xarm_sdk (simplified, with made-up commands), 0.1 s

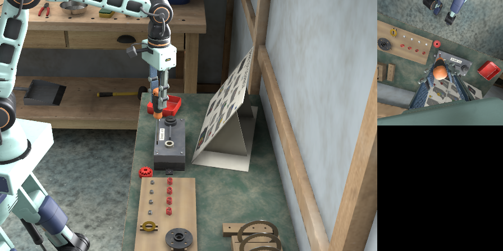R 448 202 269, -2 -1 -100, -74 67 1, 32. Base. Camera 798 -1054 1051, -16 81 -56, 98 22 3
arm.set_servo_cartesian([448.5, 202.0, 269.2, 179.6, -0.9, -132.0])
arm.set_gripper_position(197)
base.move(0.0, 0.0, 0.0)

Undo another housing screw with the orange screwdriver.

arm.set_servo_cartesian([447.6, 200.8, 255.2, 179.8, -0.3, -132.0])
arm.set_gripper_position(0)
base.move(-0.2, -0.2, 0.0)
